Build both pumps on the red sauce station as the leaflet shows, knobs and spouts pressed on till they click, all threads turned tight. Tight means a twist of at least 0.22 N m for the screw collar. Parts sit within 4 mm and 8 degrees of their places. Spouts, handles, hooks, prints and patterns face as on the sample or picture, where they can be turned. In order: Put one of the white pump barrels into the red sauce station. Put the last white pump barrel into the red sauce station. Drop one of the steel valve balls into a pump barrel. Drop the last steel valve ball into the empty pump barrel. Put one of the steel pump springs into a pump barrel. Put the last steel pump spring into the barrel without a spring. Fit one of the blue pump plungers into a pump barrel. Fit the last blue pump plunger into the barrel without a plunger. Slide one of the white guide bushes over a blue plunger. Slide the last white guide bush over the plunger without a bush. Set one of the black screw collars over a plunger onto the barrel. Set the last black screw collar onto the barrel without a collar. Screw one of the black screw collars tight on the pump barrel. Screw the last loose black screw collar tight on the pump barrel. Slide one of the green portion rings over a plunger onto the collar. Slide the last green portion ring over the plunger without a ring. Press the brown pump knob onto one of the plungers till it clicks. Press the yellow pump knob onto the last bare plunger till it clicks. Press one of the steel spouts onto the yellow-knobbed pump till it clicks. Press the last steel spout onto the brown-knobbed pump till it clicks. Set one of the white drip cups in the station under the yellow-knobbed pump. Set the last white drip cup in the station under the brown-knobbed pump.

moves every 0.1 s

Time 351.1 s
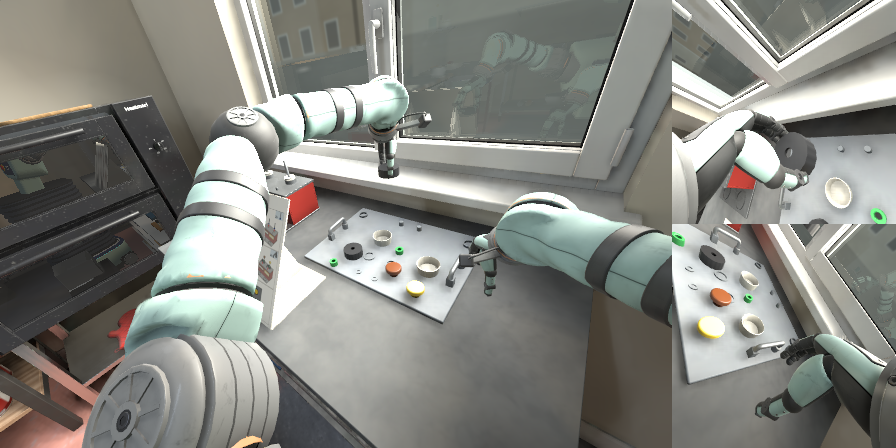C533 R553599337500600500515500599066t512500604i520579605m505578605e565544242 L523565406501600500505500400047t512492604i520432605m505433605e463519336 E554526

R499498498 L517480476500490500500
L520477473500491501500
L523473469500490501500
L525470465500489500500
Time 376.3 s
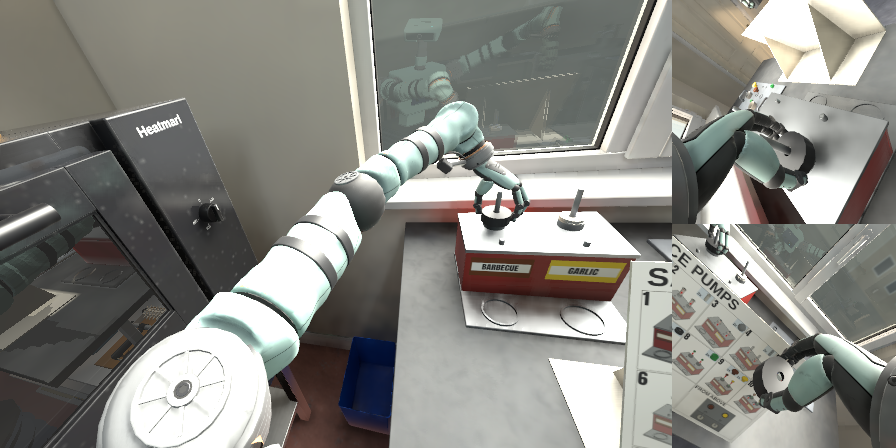C532 R640550253499600501534500594048t513509605i520569605m506569605e600523168 L571584365499600500417500555050t511492604i520429605m505430605e497548335 E554526

L498500498500472501500t500503500i500498500m500498500e467509516
L498498499500459500500t501505500i500495500m501494500
L498497499500452499500
Rt500520497m500490498 L498497498500448499500i500498500
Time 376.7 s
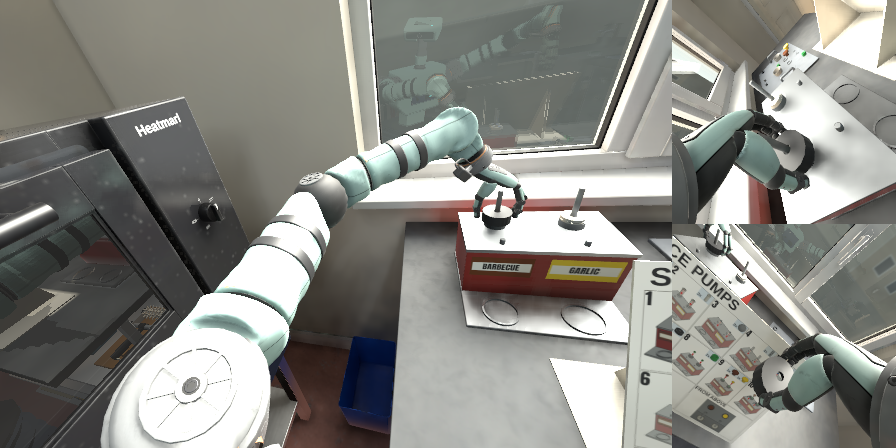C532 R640550254499600501534500594048t514509605i519569605m506568605e600523167 L571584365498600499401498513058t512495604i520425605m505425605e480547341 E554526

L499498497500447499500t501501500m500499500
L500499497500447499500i500501500m500501500
L500499499500447499500
L500498500500446499500
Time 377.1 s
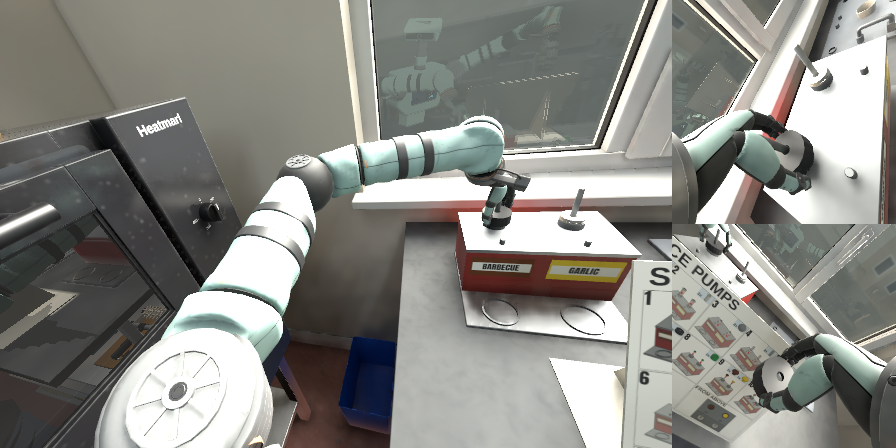C532 R640550254499600501534500594048t514509605i519569605m506569605e600523168 L571584365499600498422499438061t512497604i520424605m506423605e479539341 E554526

L499498499500446500500e536485486
L499498499501446501500t500497500i500503500m500503500
L499497499501446501500t500495500i500505500m500505500
Rt499520497i500490499 L499497498500447501500t500495500i500505500m500505500
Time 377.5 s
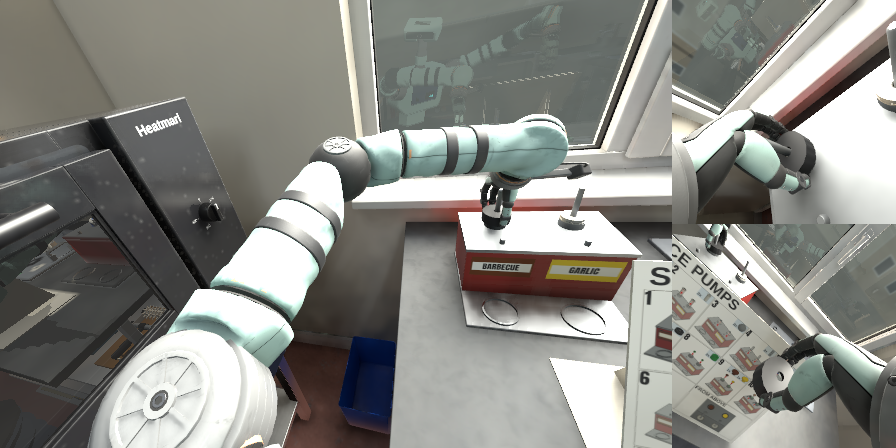C532 R640550254499600501534500594048t514509605i519569605m506569605e600523168 L571584365501600499503499400056t513495604i520427605m506426605e495534334 E554526

L499498498500448500500t500495500i500505500m500505500
L499498499501451501500t501500500i500505500m500505500
L499498498500468501500t501500500i500505500m500505500
L498499497500488500500i500505500m500505500
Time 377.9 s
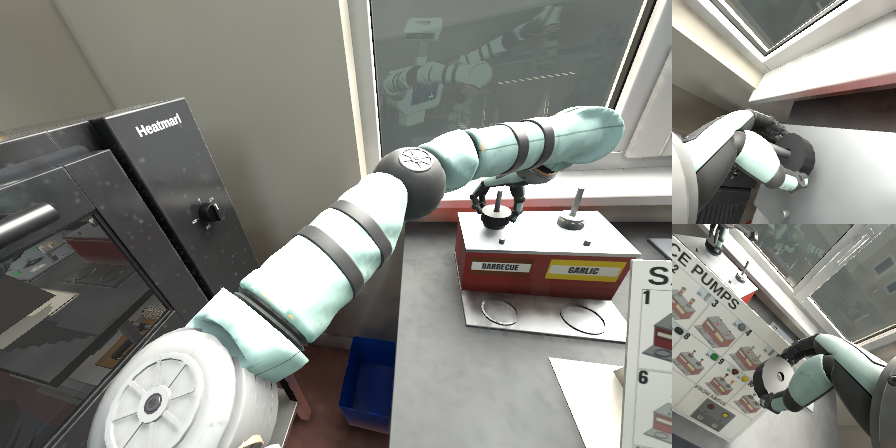C532 R640550254499600501534500594048t512509605i520569605m506569605e600523168 L571583365501600500564499423051t512494604i520431605m506431606e514537320 E554526

Lt501494500i500503500m500503499
Lt501486499i499505499m499506498
L498499497500502500500t501478498i499508499m499508498
L498499498500517500500i499509499m499509498
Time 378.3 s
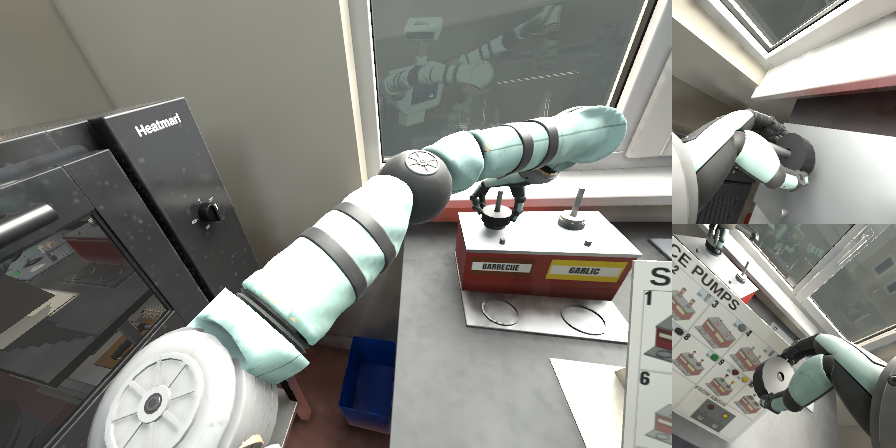C532 R639550253499600501534500594048t512509605i520569605m506569605e600523167 L571583365501600501565500424048t513493604i520432605m505432605e515537320 E554526

L498499499499536500500t501479498i499511499m500511498
L497499499499547500500
L497500499499552499500e453498529
Rt502520497 L498500499499554499500t499480497
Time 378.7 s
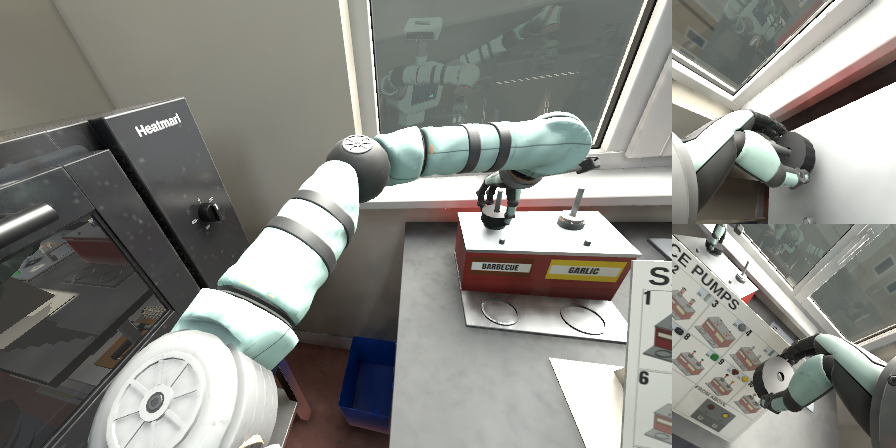C532 R640550253499600501534500594048t512509605i520569605m506569605e600523168 L571584365501600499506499400047t514492605i520432605m505432605e496533333 E554526

L498499499500554500500
L498499499500555500500
L498500499499554500500t497481497i499513498
L498500499499554500500
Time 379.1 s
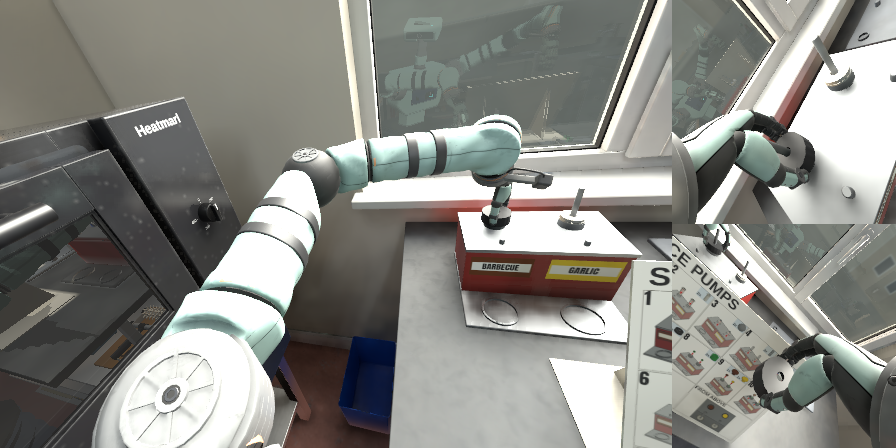C532 R640550254499600501534500594048t513509605i520569605m506569605e600523167 L571584365500600499439499421047t514491605i521431605m505432605e480538340 E554526

L497499499500554499500
L497499499500554499500
L497499500499554500500
L498499500499551500500
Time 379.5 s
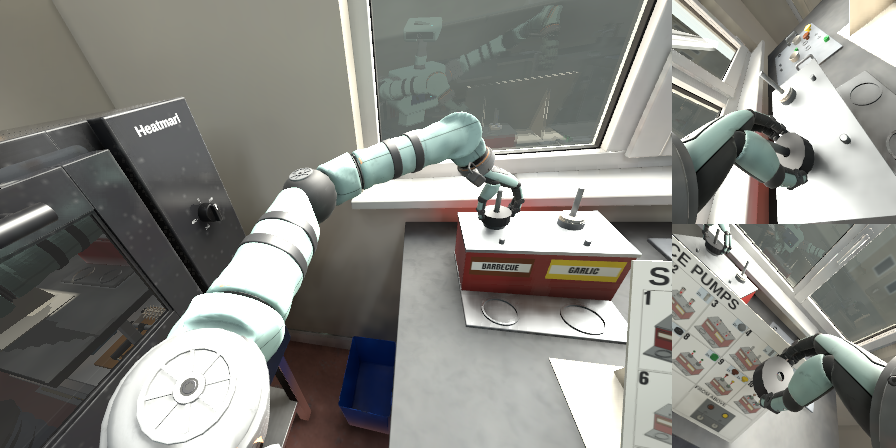C532 R640550253499600501534500594048t513509605i520569605m506569605e600523167 L571584365499600499400498491047t512491604i521431605m505431605e479547342 E554526

L498499500500547499500
L498499500500540499500t500487498i498509499m500509498
L498499500500524500500t500496500i499502500m500503500
L497499499500509500500t499500500i500499500m500499500
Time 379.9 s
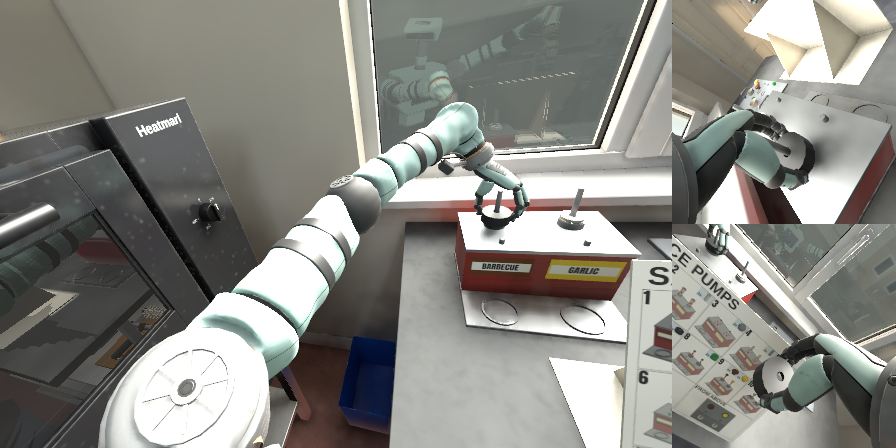C532 R640550254499600501534500594048t513509605i520569605m506569605e600523168 L571584365499600500415500552047t513491604i521431605m506431605e496549336 E554526

Lt499501500i500499500m500498500
L497499500500495500500t499501500i500498500m500498500
L497499500500479501500t499502500i500498500m500498500
L497499499500464500500t499505500i500495500m500495500
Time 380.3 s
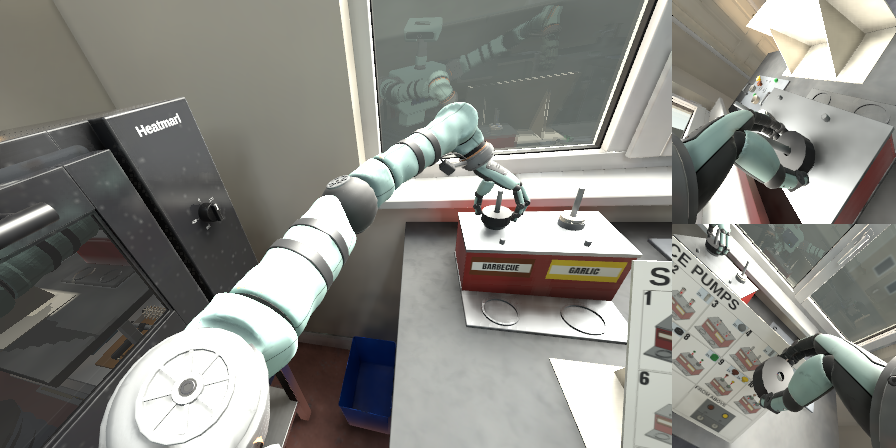C532 R640550254499600501534500594048t513509605i520569605m506569605e600523168 L571584365498600500410498543052t512493605i521428605m506428606e491550338 E554526

L497499498500455499500t500504500i499495500m500495500
L498498498500450499500
L499498498499448499500t501501500i499499500m500499500
L500499498499447499500i500501500
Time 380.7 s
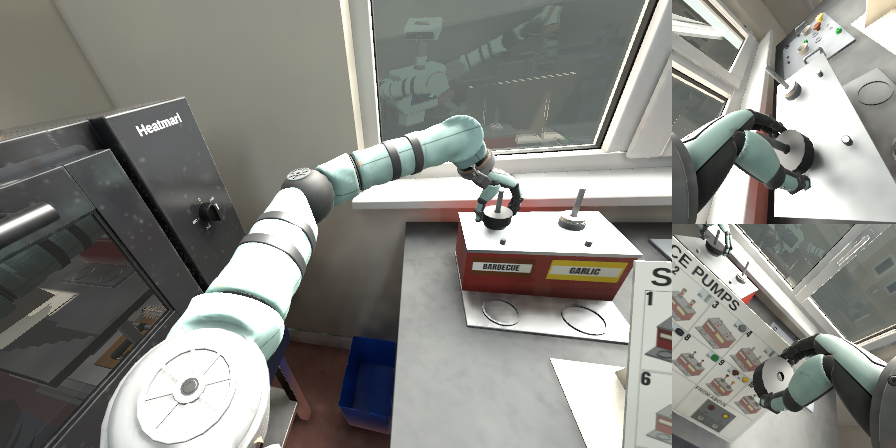C532 R640549254499600501534500594048t513509605i520569605m506569605e600523167 L571584365499600499402499481061t512497605i520423605m506423606e477545342 E554526

L500499498500446500500i500501500
L500498499500446500500
L500498499500446500500
Rt503520497i498489499 L499498499501446500500i500501500
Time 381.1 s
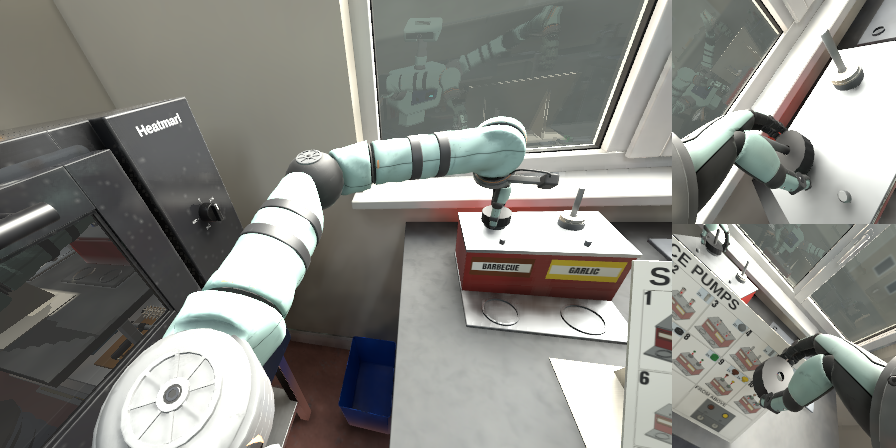C532 R640550254499600501534500594048t513509605i520569605m506569605e600523168 L571584365500600498446498416060t513497605i520424605m506424606e484538339 E554526

L499497499501446500500t500495500i500505500m500505500
L499497499500446501500i500505500
L499498499500448501500i500505500
L499498498501451501500t500501500i500505500m500505500
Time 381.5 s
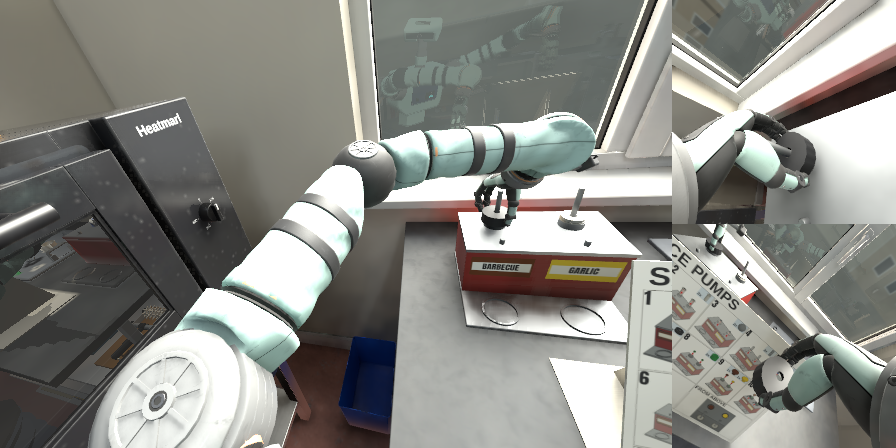C532 R640550254499600501534500594048t514509605i519569605m506569605e600523168 L571584365502600499534499406053t511494604i520429605m506428606e503535329 E554526

L499498498500460501500i500505500m500505500
Rt500520497 L499498498500479500500t501500500i500505500m500505500
L497499498500494500500i499500500m500501499
Lt501493500i499503500m500504499
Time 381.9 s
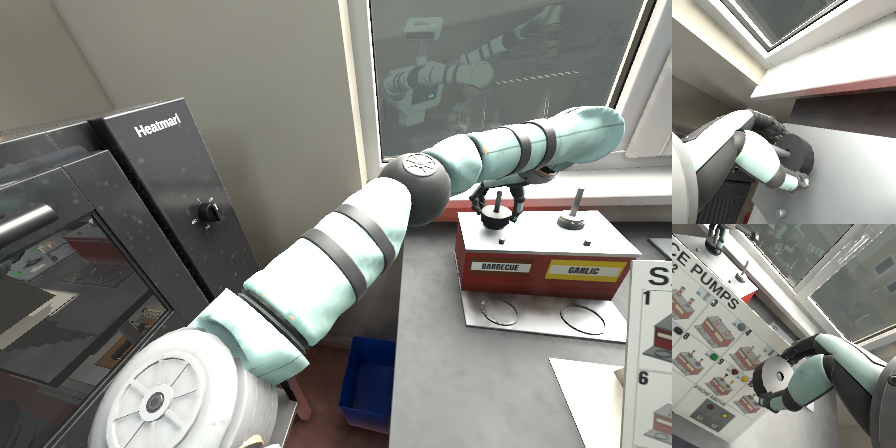C532 R639550253499600501534500594048t514509605i519569605m506569605e600523167 L571584365501600500566499425051t512495604i520432605m506431606e514538320 E554526

L497499497t501485499i499506499m499507498
L498499498500508500500t501479498i499510499m499509498
L498499498500527500500
L498499499500543500500t500480498i499512499m500511498
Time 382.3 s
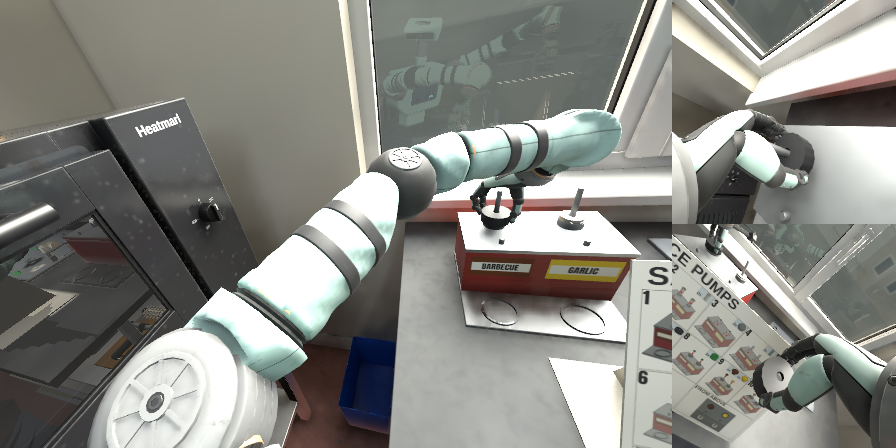C532 R639550254499600501534500594048t514509605i519569605m506569605e600523168 L571584365501600500551500414047t513492604i520432605m505432605e508536325 E554526

L497499499499550500500
L497499499499553500500
Rt499520497i499490499 L498499499499554500500t498481497e457508522
L498499498499554500500
